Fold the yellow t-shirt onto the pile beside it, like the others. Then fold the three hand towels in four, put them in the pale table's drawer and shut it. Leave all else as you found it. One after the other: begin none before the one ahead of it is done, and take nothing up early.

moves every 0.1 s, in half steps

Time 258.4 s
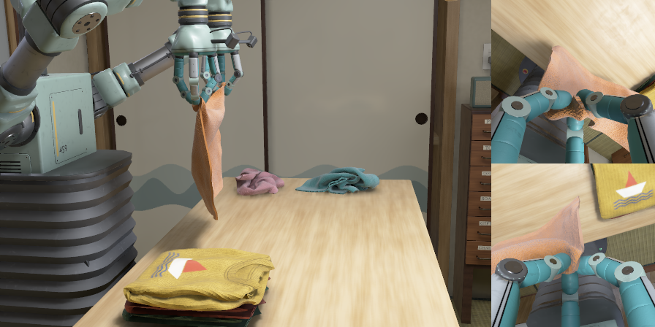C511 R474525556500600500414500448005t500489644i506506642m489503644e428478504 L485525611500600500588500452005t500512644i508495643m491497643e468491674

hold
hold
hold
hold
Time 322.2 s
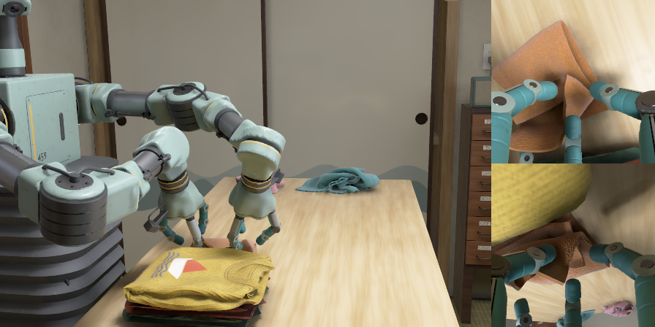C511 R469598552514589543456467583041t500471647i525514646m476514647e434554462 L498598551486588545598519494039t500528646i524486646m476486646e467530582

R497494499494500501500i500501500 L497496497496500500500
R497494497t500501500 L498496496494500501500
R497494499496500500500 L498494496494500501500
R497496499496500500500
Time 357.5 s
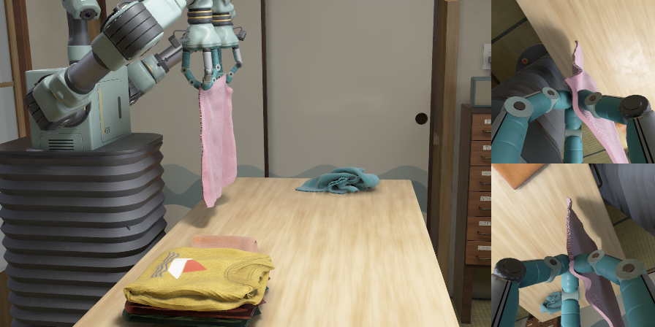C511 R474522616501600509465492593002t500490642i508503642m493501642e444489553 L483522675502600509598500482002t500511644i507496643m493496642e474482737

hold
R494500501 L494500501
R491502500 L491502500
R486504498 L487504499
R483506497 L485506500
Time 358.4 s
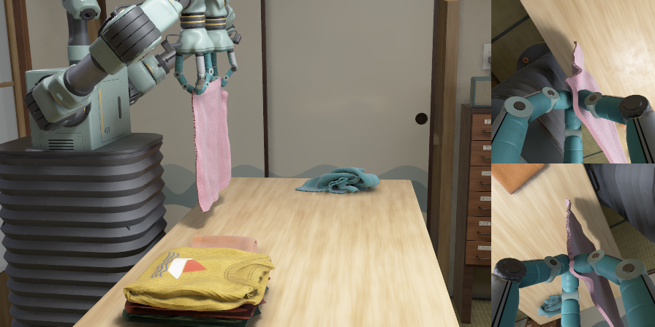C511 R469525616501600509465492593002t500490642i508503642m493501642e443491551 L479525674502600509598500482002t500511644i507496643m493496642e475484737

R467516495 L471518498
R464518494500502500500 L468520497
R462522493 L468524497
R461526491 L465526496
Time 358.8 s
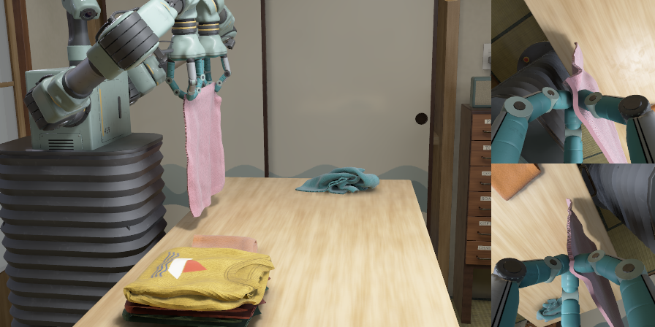C511 R464528615501600509465492593002t500490642i508503642m493501642e442494548 L475528674502600509598500481002t500511644i507496643m493496642e477486736

R459532488 L464532494
R460536485t500514492 L462536493
R462540484 L464540492
R467540484 L468540492
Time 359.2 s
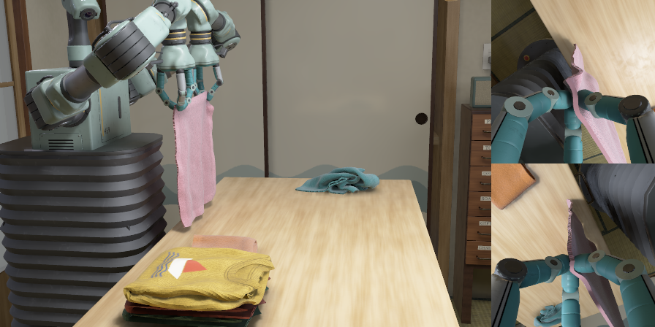C511 R457535612502600509465492593001t500491642i508504642m493501642e441498544 L469535672502600509598500481002t500511644i507496643m494496642e480491735

R477542488i479489485m521491485 L478540495501500502500
R490540492501500502500t500514492 L490540498500500504500
R510538493500500504500 L510538498501500506500
R526536495501500506500 L527538497501500506500
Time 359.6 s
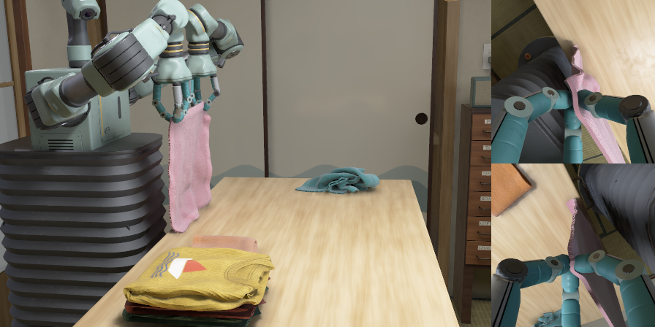C511 R456542611500600509465492593001t500491643i508504642m492501642e440504541 L468541671500600509598502481002t500511644i507496643m494496642e483496733

R539534493501500508500i479488485 L540534495501500506500
R543532494501500508500m522491485 L544532495501500508500
R546528490501500506500 L546530495
R544526491501500506500t500515491 L546526495501500506500
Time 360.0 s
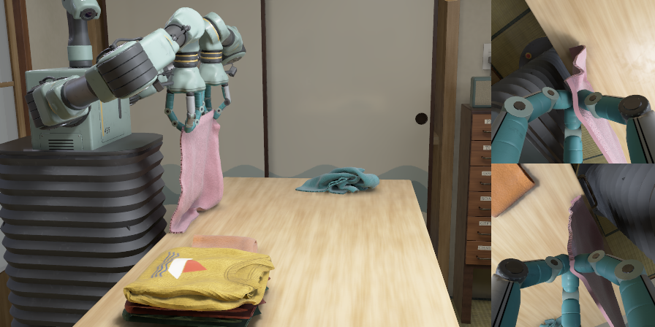C511 R464547609496599510466489593001t500491643i508504643m493501643e442508541 L475547670496599510598506481002t500511644i507496643m494496642e484500733

R544526491i478488484 L546526495500500504500
R547524492500500504500 L546524495500500504500
R547522492500500504500m522490484 L548524494502500504500
R549522491500500504500 L548522494502500504500
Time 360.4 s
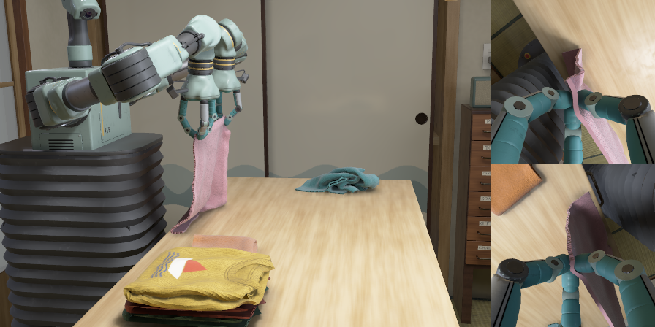C511 R471551608493599510466488593001t500491643i508504643m492501643e443510542 L482551668493599510598509481002t500511644i507496643m494496642e485502732

R547524492500500504500 L548522494502500504500
R547524492500500504500 L548522494500500504500
R545524493500500504500 L547524496
R547524492 L547524496502500504500
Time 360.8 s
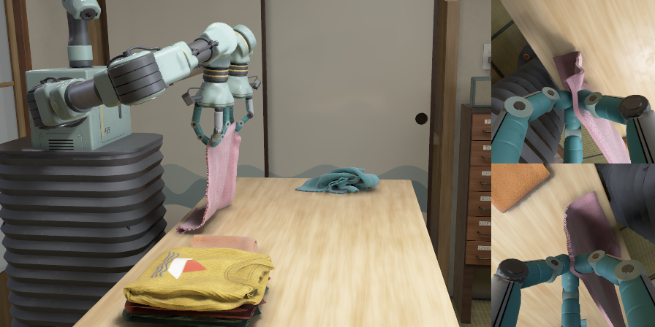C511 R479556606490599511467486593001t500491643i508504643m493501643e446512543 L490556667490599511597512481002t500511644i507496643m494496642e486504730

R547524492501500502500 L547524496502500504500
R545524493501500502500 L546524495
R544526491 L546526495
R542528492499500503500 L544528495
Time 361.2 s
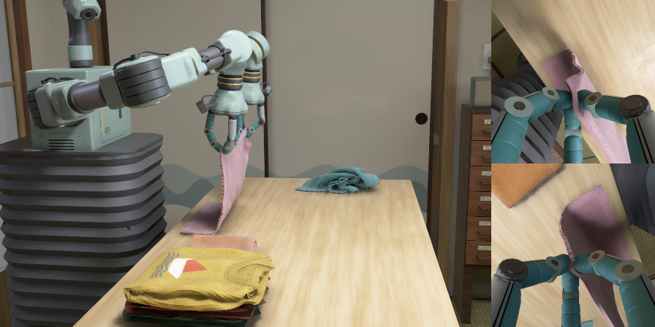C511 R486560605488599511467485593001t500491643i508504643m493501643e448514545 L498560666488599511597514481002t500511644i507496643m494496642e488506728

R542528492 L542530496500498500500
R541530493 L542530496
R541530493 L542530496
R541532493 L542532496
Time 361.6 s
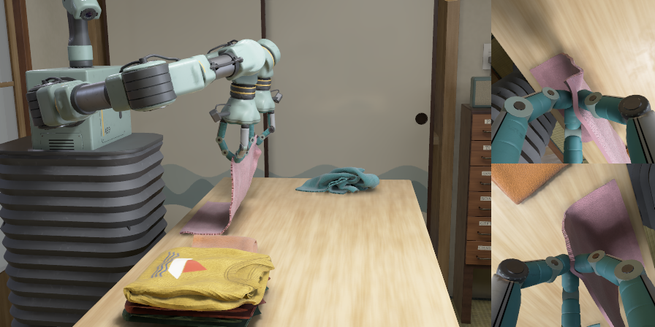C511 R493566604487599511467485593001t500491643i508504643m493501643e451516548 L505565664488599511597514482002t500511644i507496643m494496642e489509725

R541532493 L540532495
R540532491 L540532495
R540534491 L540532497
R540532491 L540534497
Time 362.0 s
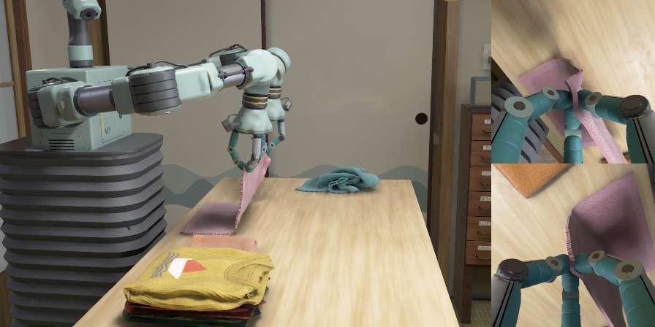C511 R500571602487599511467485593001t500491643i508504643m493501643e453519550 L511571663487599511597514482002t500511644i507496643m494496642e490512722

R539532493 L538532496
R536530492 L538532496
R532530494 L534530498
R531528495 L532528499
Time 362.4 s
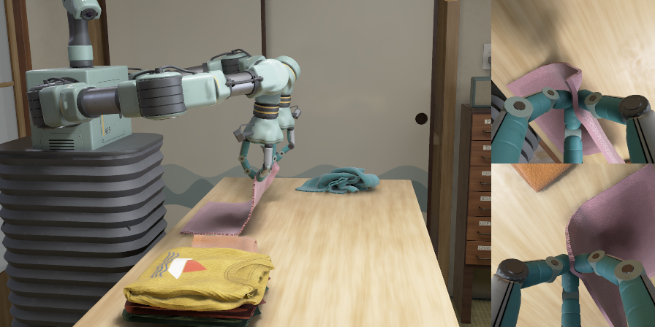C511 R506577601487599511467485593001t500491643i508504643m493501643e456521553 L518577662487599511597514482002t500511644i507496643m494496642e491515718

R528524494 L530524498
R526522495 L525522497
R522520495 L522520499
R520518495 L520518500
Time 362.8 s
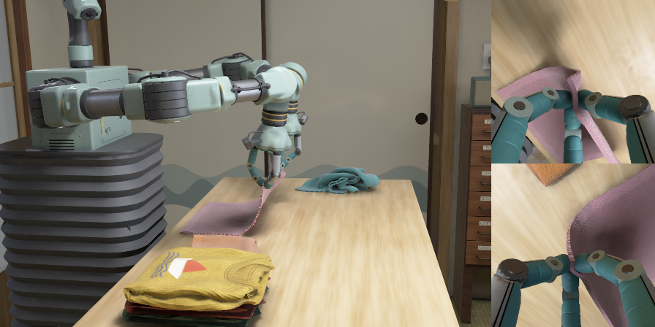C511 R510581600487599511467485593001t500491643i508504643m493501643e458523556 L522581661488599511597514482002t500511644i507496643m494496642e491518715

R516514497 L518514501
R514512498 L515512500
R510510498 L512508501
R507508497 L509506500
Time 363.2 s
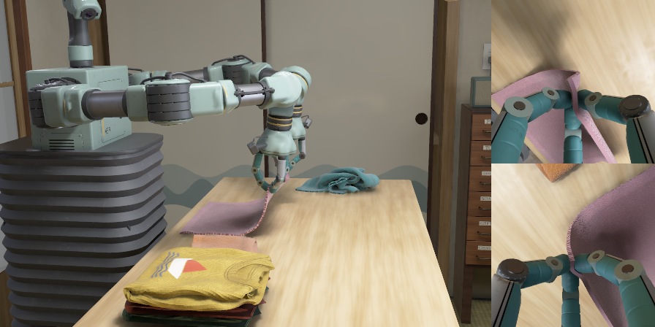C511 R513584600487599511467485593001t500491643i508504643m493501643e459525558 L525583661488599511597514482002t500511644i507496643m494496642e492520712

hold
R502500499 L501500502
hold
L497498503
hold
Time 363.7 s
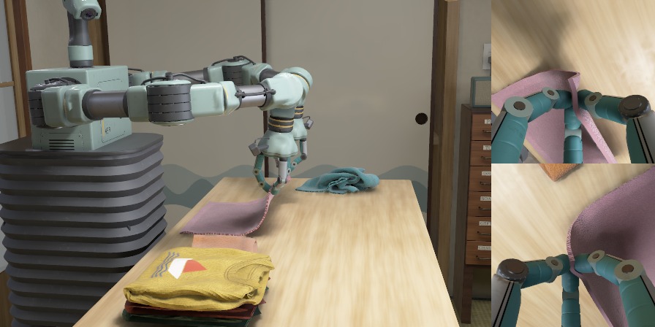C511 R514584600487599511467485593001t500491643i508504643m493501643e459525559 L525584660488599511597514482002t500511644i507496643m494496642e492520712

R497496499
R500496500 L499498503
R504496498 L503498501
R508498499 L509498500
R514498498 L515498500
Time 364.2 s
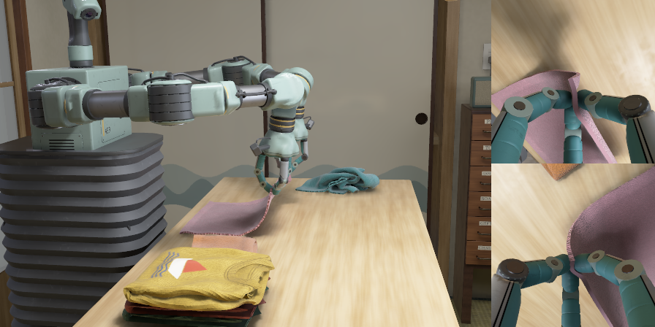C511 R515584600487599511467485593001t500491643i508504643m493501643e460525559 L526584660488599511597514482002t500511644i507496643m494496642e492520711

R523500496 L522500499
R530500498 L527502497
R533502496501500497500 L532502494
R536502497 L535502495
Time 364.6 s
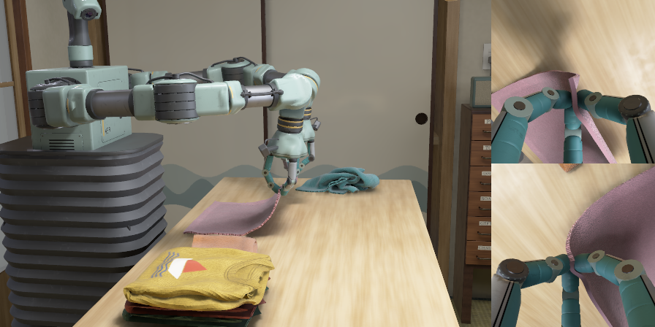C511 R520585599488599511467485593001t500491643i508504643m493501643e462525563 L532585659488599511597514482002t500511644i507496643m494496642e491521706

R527500497 L529500496499502498500
R515498500498500496500 L514498498498502496500
R496494502498502495500 L496494502499500494500
R478488505499500492500 L476488506499500492500
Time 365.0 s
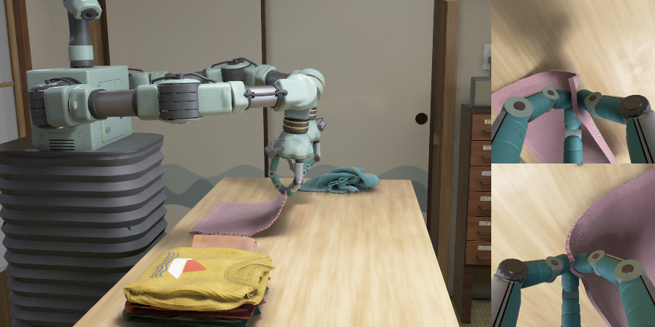C511 R523585599489599511467486593001t500491643i508504643m493501643e463525566 L535585658489599511597513481002t500511644i507496643m494496642e491521703

R462484508498500490500 L462484508498500490500
R453482508498500490500 L454484510498500490500e501502556
R451484509498500490500 L452486511498500490500e502506552
R453488508500500489500 L452490511498500490500e500506548
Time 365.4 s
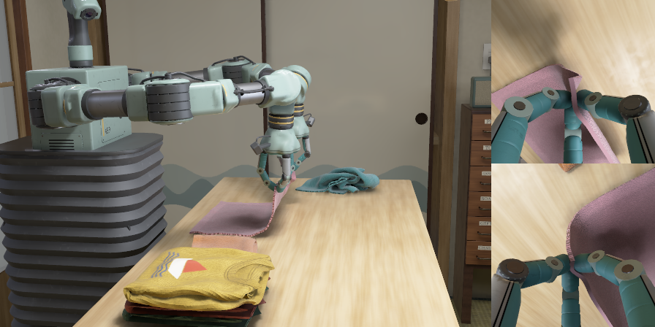C511 R516583600496599510466489593001t500491643i508504643m493501643e459525558 L528583660495599510598506481002t500511644i507496643m494496642e492520712

R456492509500500489500 L456492509498500490500
R456494509499500487500 L456492509497500488500
R456494509497500488500 L456494509497500488500
R456494509497500488500 L456494509497500488500
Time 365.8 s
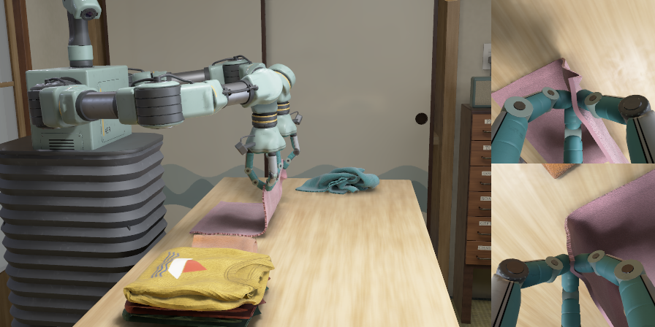C511 R510582601503600508465493593001t500491643i508504643m493501643e455525551 L521582661502600508598499481002t500511644i507496643m494496642e491520720

R456494509498500490500 L457496511498500490500
R456496509500500489500 L457496511498500490500
R458498508500500489500 L458498508498500490500
R458500508498500490500 L458498508498500490500
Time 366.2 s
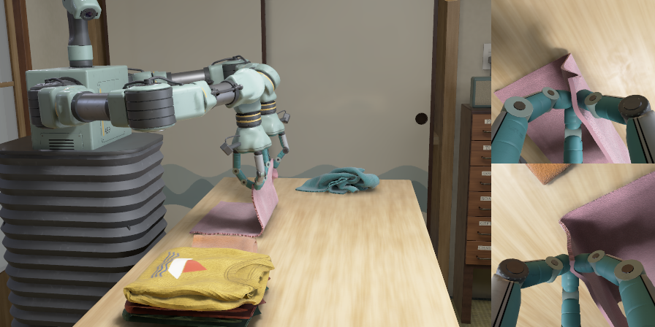C511 R503582603509599508465496594001t500491643i508504643m493501643e451526546 L514582663508599507598493481001t500511644i507496643m494496642e491520726

R458502508498500490500 L458500508500500489500
R458504508498500490500 L458502508500500489500
R458506508498500490500 L458506510498500490500
R458506508498500490500 L458508510498500490500
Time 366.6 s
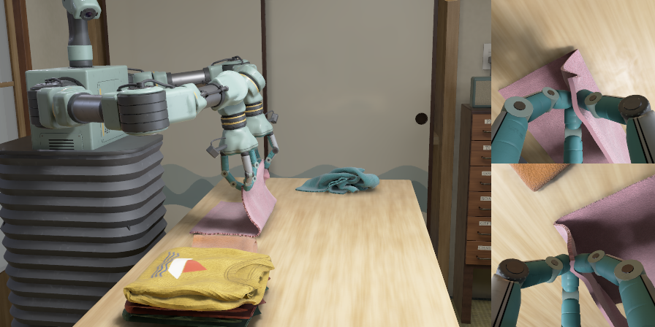C511 R497583604515599506465499594001t500491643i508504643m493501643e448528543 L508583664514599506597487481001t500511644i507496643m494496642e490521729

R459506507498500490500 L460508509498500490500
R464506508498500490500 L462506508498500490500
R468504506499500492500 L468506506499500492500
R472504506499500494500 L472504506499500494500
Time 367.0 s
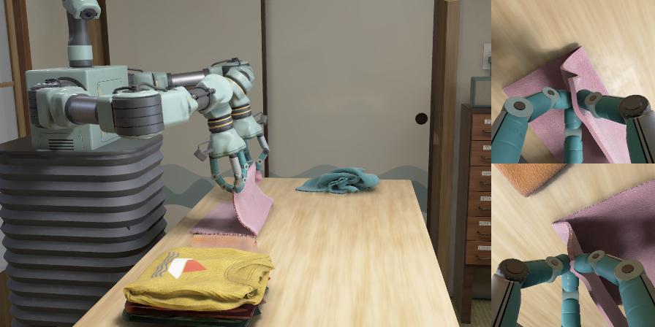C511 R491584605520598505465502594001t500491643i508504643m493501643e446529541 L502584665520598505596481481001t500511644i507496643m494496642e490522732

R477502504500500496500 L478504505
R482502504500500496500 L483502506498500496500
L486500504
R490500502
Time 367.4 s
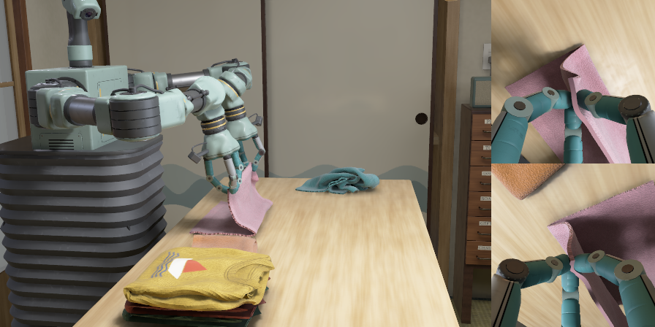C511 R489585605522597505465503594001t500491643i508504643m493501643e444530540 L500585665522598504596480481001t500511644i507496643m494496642e490523733

R496498502
hold
hold
hold
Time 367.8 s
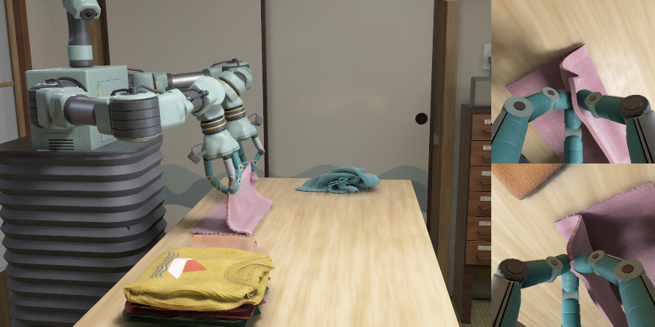C511 R488585605522597505465503594001t500491643i508504643m493501643e444530539 L500585665522598504596479481001t500511644i507496643m494496642e490523733

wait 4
R494500501 L496500502
R490502502499500498500 L492502501
R484506503 L486506504501500497500
R480508505 L482508504
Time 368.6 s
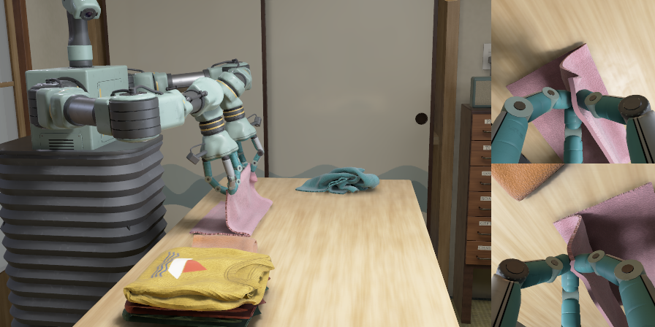C511 R488586606523597505465503594001t500491643i508504643m493501643e444530539 L499586666522597504596479481001t500511644i507496643m494496642e490523733

R476512506499500498500 L478512505500498496500
R473514508498500496500 L474514505
R469516510 L472516506498498496500
R467516509498500496500 L470516507498500496500
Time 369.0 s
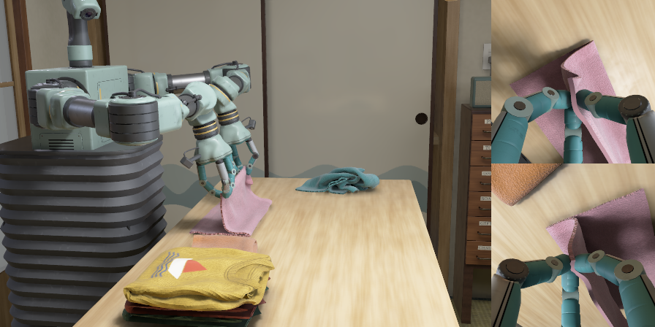C511 R484588607524597504465505594001t500491643i508504643m493501643e444532539 L495588666524597505596477482001t500511644i507496643m494496642e490525733

R467516509498500496500 L470518507498500496500
R468518508498500496500 L470518507500500496500
R470518507498500496500 L474520505500500496500
R470520507498500496500 L474520505500500496500
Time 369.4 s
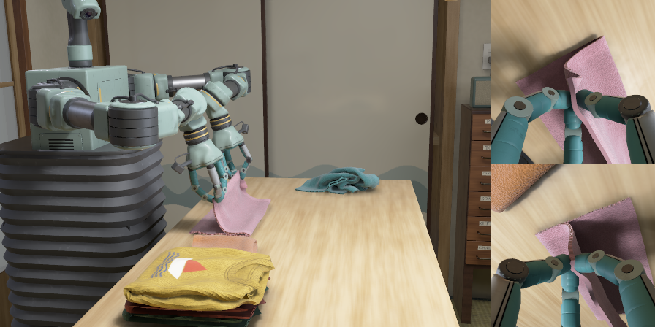C511 R479591608526596504465506594001t500491643i508504643m493501643e443534539 L491591667526596504595475482001t500511644i507496643m494496642e490527733

R472522506500500496500 L476522504498500496500
R472524506500500496500 L476524504498500496500
R474526505500500496500 L477526504498500496500
R474526505498500496500 L478526505
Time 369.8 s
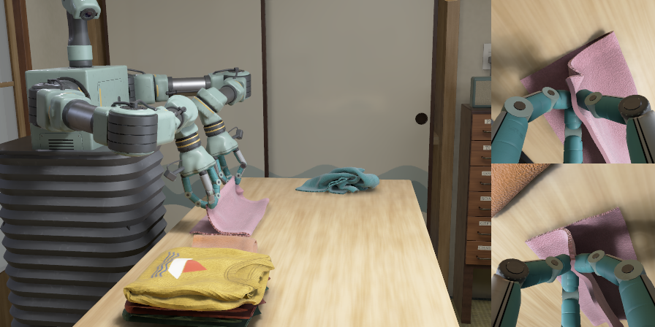C511 R474595609529596503465507594001t500491643i508504643m493501643e443537538 L487596668528596504595473482001t500511644i507496643m494496642e490530732

R476528504498500496500 L478526505500500496500
R477526504498500496500 L480526505
R478528505 L480528505500500496500
R480528505498500496500 L482528504
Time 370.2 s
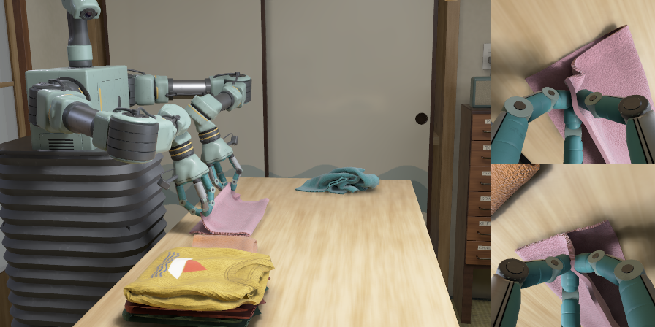C511 R471600609530595503466508594001t500491643i508504643m493501643e442541539 L485600668530595504594471482001t500511644i507496643m494496642e490533731

R484526503 L485526505
R486522502 L486522504499500498500
R488516503 L488516503
R492512501 L490512502
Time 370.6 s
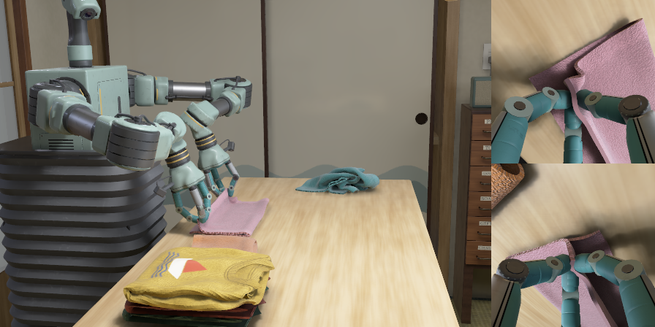C511 R469605609531595502466509593001t500491643i508504643m493501643e442544539 L482605669531595503594470482001t500511644i507496643m494496642e490536730

L495506502499500498500
R496502502 L496502502
R498498501501500497500
hold
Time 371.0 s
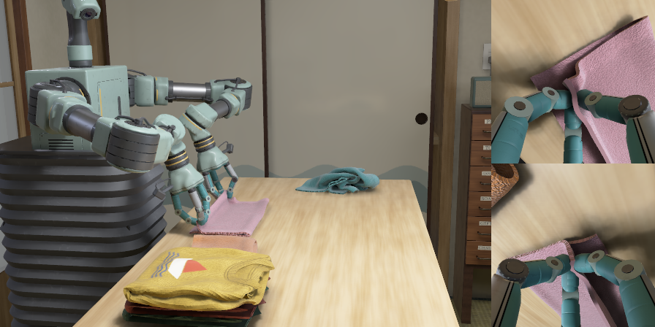C511 R468606610532595502466509593001t500491643i508504643m493501643e442545539 L482606669532595503593469483001t500511644i507496643m494496642e490537730

hold
R498498501500500500500
hold
Rm522491484 Lt500483490m519511486
R496496502t500508495i486492491m514496491 Lt500490494i486508490m512507492
R496496502501500502500t500494501i502501500m498505500 L496498502501500502500t500504499i502498499m496498500
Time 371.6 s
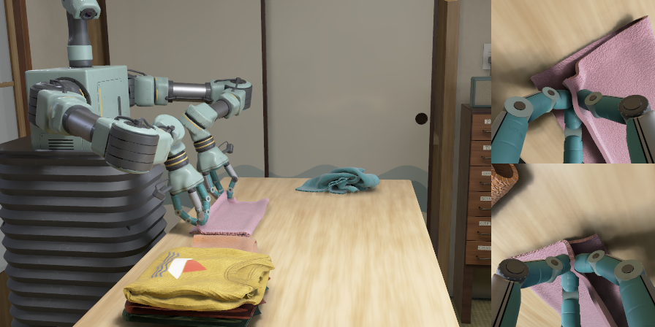C511 R468606610532595503466509593001t500491643i508504643m493501643e442545539 L482606669532595503593469483002t500511644i507496643m494496642e490537730

R495496502500500504500t500484503i513508503m486511503 L495496502502500504500t500514502i514492503m485491504
R493496503t500484504i515509504m485513504 L493496503501500506500t500515503i516490504m483490505
R493496503501500506500t500488502i513508503m487510503 L492496501501500506500
R493496503501500506500t500496500i506504501m494504501 L492496501501500506500t500504501i506496501m494497501
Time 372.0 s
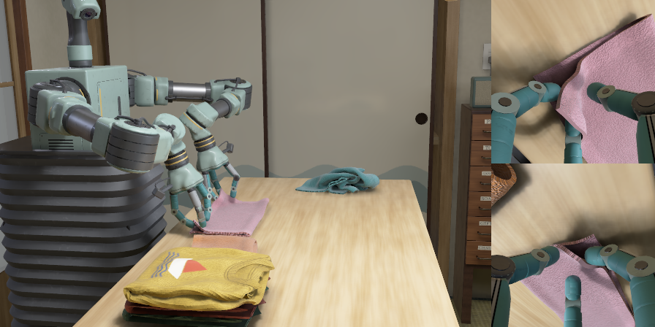C511 R467606610530595503465508593034t500474647i521512647m479512646e442545539 L481606669529596504594472482034t500526647i521488647m479488647e490537730

R493496503501500506500i501501500 L492496501501500506500i501499500
R493496503501500506500t500501500 L492496501501500506500t500499500
R491496504501500506500 L493498503501500506500
R493496503502500505500 L493496503
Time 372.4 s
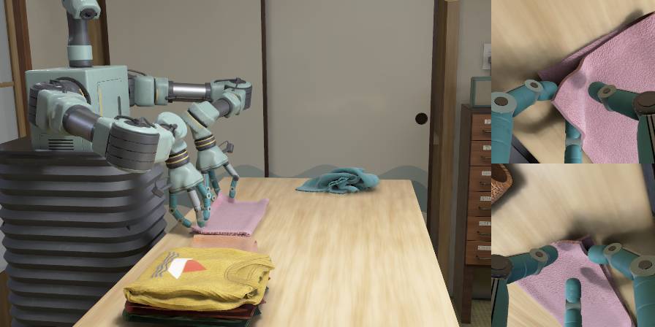C511 R466605610526597503465506594037t500474646i523513647m477513646e442545539 L480605669526596504595475482036t500526647i523487647m477487646e490538731

R493496503502500505500 L493496503500500504500
hold
hold
R496498502 L498498501501500502500
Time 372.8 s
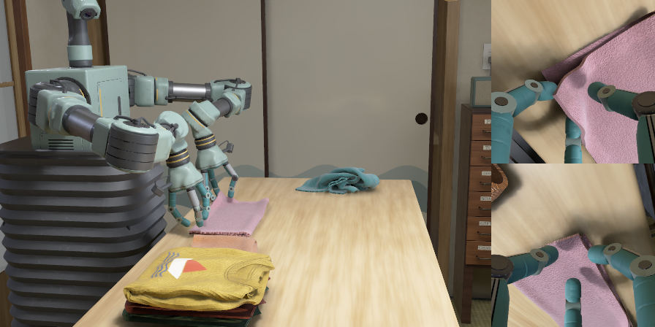C511 R466605610524597504465504594036t500474646i523513647m477513646e442545539 L479605669524597504596477482036t500526647i523487647m477487646e490538731

hold
hold
hold
R494490501496500502500t500496500i503502500m497502500 L493490503496502502500t500504500i503498500m497498500
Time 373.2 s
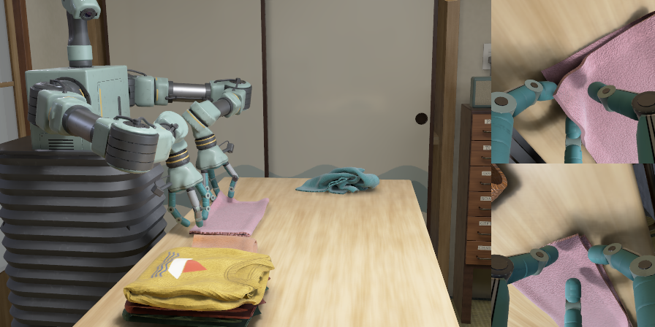C511 R466605610524597504465504594037t500474646i523513647m477513646e442545539 L479605669523597505596478482036t500526647i523487647m477487646e490538731

R489480500494500505500 L488482503494502505500
R484468503489502509500 L484470507490504507500
R481462506488502512500t500496500i504502500m497502500 L482462508487504510500t500503500i503498500m497498500
R486458513487502510500t500492500i507504500m493504500 L492458512488502512500t500508500i507496500m493496500
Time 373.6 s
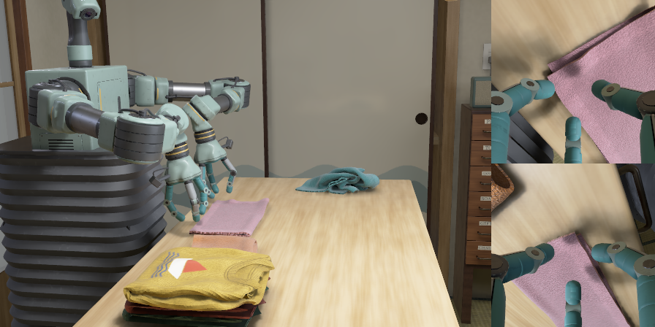C511 R464602610520598500466507594045t500470646i526515647m474515646e445541541 L477602670520598500596480481044t500530647i526485647m474485646e489537735

R493460523491498509500m494503500 L507458515488500512500t500507500
R501462541493496508500t500496500 L528460518488498512500
R507464560494494507500 L545462521490498511500
R510468581494494505500 L558464522490498511500
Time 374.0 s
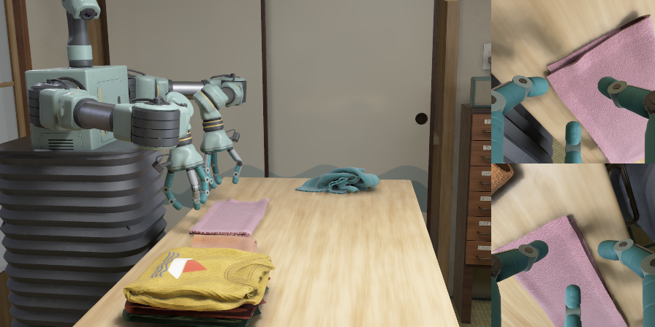C511 R463595617514599495463510592058t500463646i532519647m468518646e453536549 L481595673512599493598487483058t500537647i532481647m468482646e486535745

R513472593495494504500 L564470520490498511500
R514480595495494504500 L564476515491498513500
R515486592495494504500 L559484509492498512500
R515492586497494503500 L551492501495500509500
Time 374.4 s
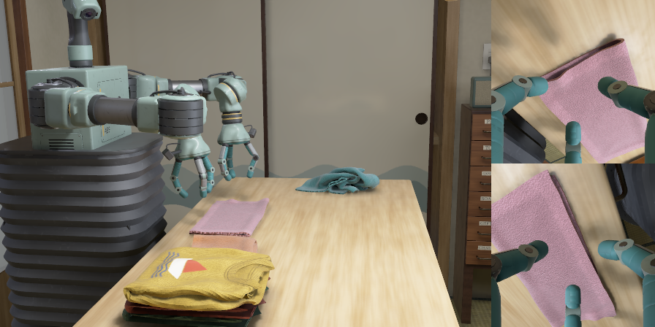C511 R466592633512599492460512591058t500463646i532519647m468518646e463534566 L492591675505599488599493485058t500537647i532481647m468482646e483534752

R514498579497494503500 L544498495497500508500
R515504577497496503500 L538504492501500506500
R515508577497496503500 L535508491501500508500
R517510576497496503500 L535512491501500508500
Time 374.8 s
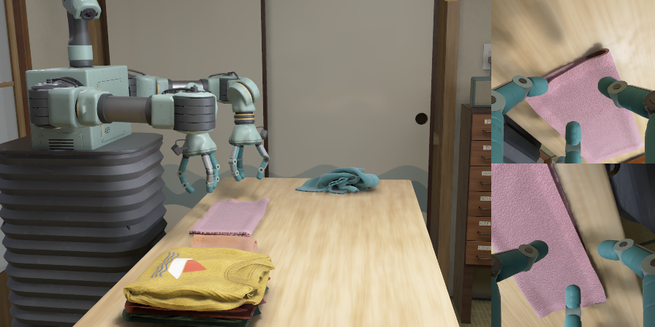C511 R469593646510599491457513589058t500463646i532519647m468518646e469533580 L498592674500599488599498484058t500537647i532481647m468482646e484534750

R517512576497494503500 L533512491501500508500
R519514575 L534514493501500506500
R519516575499494503500 L532516492501500506500
R520516572499496503500 L532516492501500506500
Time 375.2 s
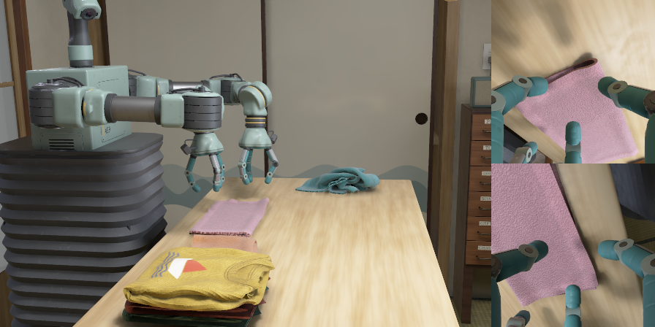C511 R473595658508599489454513588058t500463646i532519647m468518646e472535593 L504595673496599488599502484058t500537647i532481647m468482646e485535747

R518514569497496503500 L530516493502500505500
R515512561496496502500 L527512492502500505500
R513510553498496501500 L522510495
R510506542 L517506494502500504500
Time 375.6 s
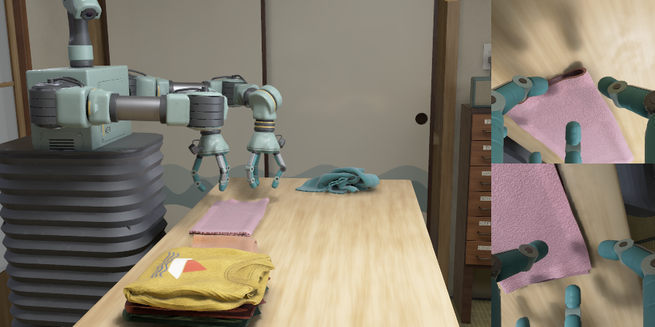C511 R475598668507599488452514587058t500463646i532519647m468518646e473535605 L508597672493599489599506484058t500537647i532481647m468482646e486536744

R507504530500498500500 L512504497
R501500517
L501500497
R498498501
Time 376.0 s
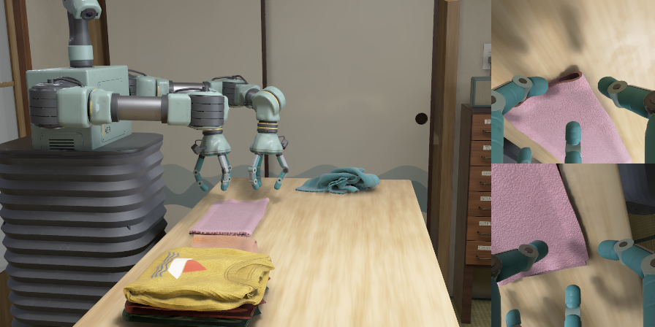C511 R477598672507599487451514586058t500463646i532519647m468518646e473536609 L510598672492599489599507484058t500537647i532481647m468482646e487536742

hold
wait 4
R498496495 L498496496
hold
hold
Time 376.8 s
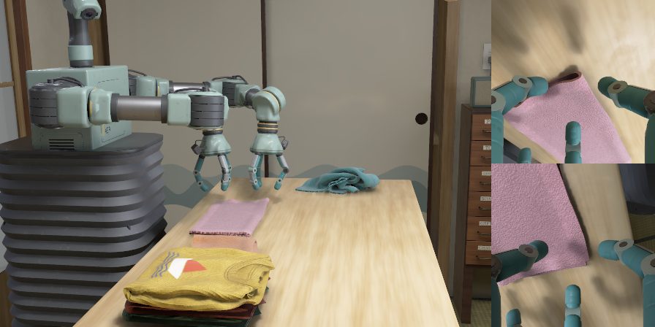C511 R477598672507599487451514586058t500463646i532519647m468518646e473536609 L510598671492599489599507484058t500537647i532481647m468482646e487536742

L497496497
hold
hold
R498502501500502500500t500498500i502501500m498501500 L497500497t500502500i502499500m498499500
R502506504 L495504494
